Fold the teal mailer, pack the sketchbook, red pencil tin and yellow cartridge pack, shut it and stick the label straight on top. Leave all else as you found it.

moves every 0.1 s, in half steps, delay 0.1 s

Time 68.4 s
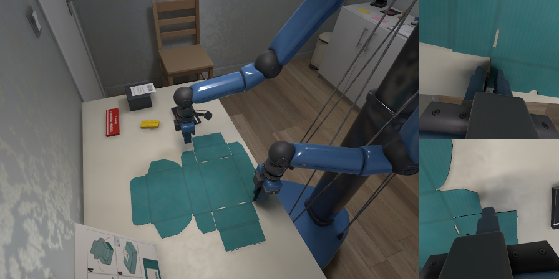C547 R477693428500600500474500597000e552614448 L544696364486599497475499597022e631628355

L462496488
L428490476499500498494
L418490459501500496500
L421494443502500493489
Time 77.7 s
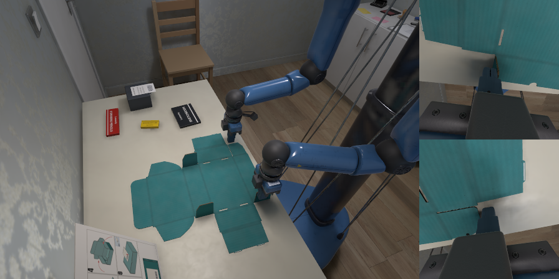C547 R524704438500600500474500597000e599628460 L545690362500600500474500597000e624628356

L492560532
L496548514
L499530503
R501502497 L500516500
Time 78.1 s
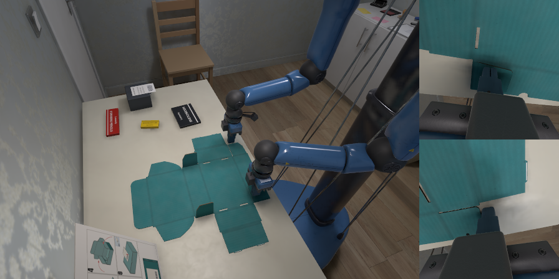C547 R524704438500600500474500597000e599628460 L542701371500600500474501597000e620628357

R499498496
R497490497 L501514497
R497482497
R499476496
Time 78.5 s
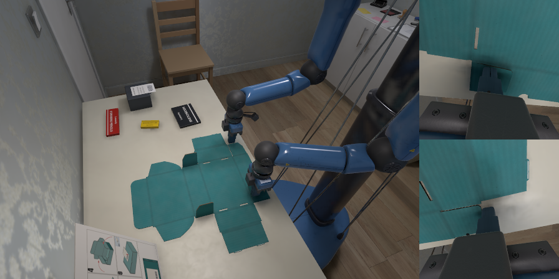C547 R525703437500600500474500597000e599628460 L542702371500600500474500597000e620628357

R501468491
R504460482
R506456468
R510458450
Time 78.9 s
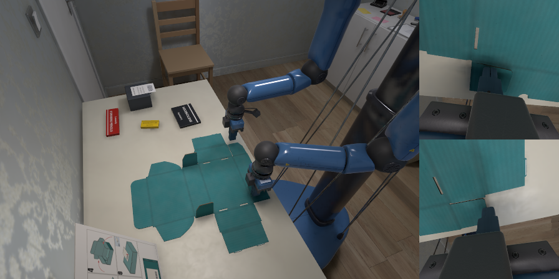C547 R526695435500600500474500597000e600628461 L542702371500600500474500597000e620628357

R515472433
R518500424
R516530429
R511554447
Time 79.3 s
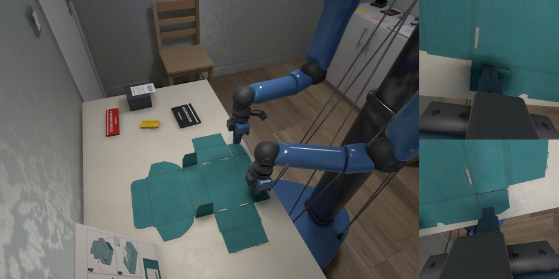C547 R530691419500600500474499597000e598628459 L542702371500600500474500597000e620628357

R506560468
R504550486
R498532494
R497516499
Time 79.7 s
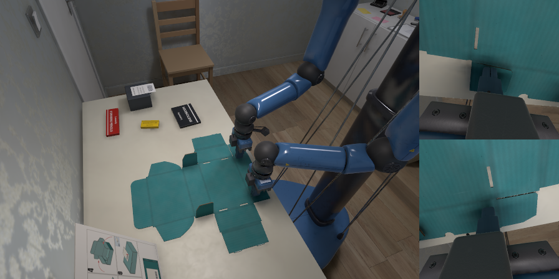C547 R531701413500600501474500597000e596628458 L542702371500600500474500597000e620628357

hold
hold
R492484530
R484470563
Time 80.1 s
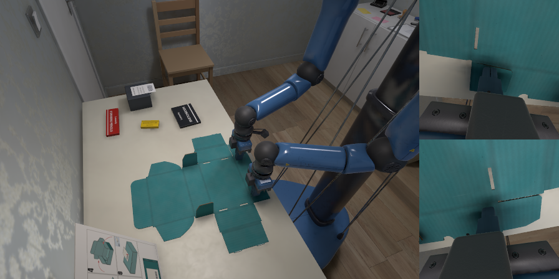C547 R531703413500600500474500597000e595628457 L542702371500600500474500597000e620628357

R478474577500498500500
R475490581
R474508577
R479522567502498499500
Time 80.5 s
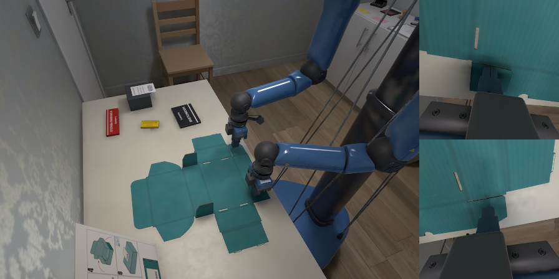C547 R527698429500600499473501596000e600628460 L542702371500600500474500597000e620628357

R488528538
R494526508
R499516492
R502504487
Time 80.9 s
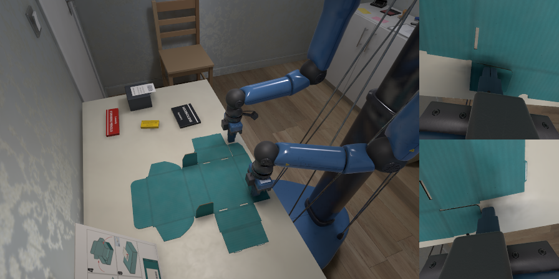C547 R525703438500600500472500596000e599628460 L542702371500600500474500597000e620628357

R500492489
R500484494
R501478491
R502474489
